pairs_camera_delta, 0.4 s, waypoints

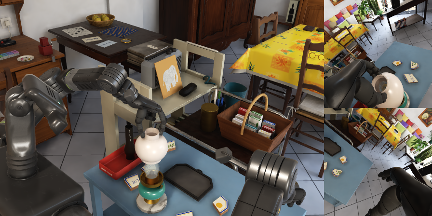R 235 232 704, -2 86 51, 65 -38 66, 96, tips 15 -12 123, 21 106 124, 4 106 125, -13 107 122, -28 104 102. L -34 79 1034, 6 93 36, -92 19 -34, 42, tips 15 -17 124, 24 -74 126, 6 -74 125, -10 -43 56, -22 -42 51. Base. Camera 919, 2 -86 -51

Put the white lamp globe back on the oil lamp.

R: position x=+1 y=+1 z=+0 | L: position x=-1 y=+63 z=+37 rotation rx=+0.0 ry=-0.1 rz=+0.1 grip=-14 thumb thumb_x=+2 thumb_y=-22 thumb_z=-4 index index_x=-1 index_y=+12 index_z=-3 middle middle_x=+0 middle_y=+10 middle_z=-3 ring ring_x=+0 ring_y=+1 ring_z=+0 little little_x=+1 little_y=+1 little_z=+1 | base forward=+0 left=+0 turn_left=+0.0
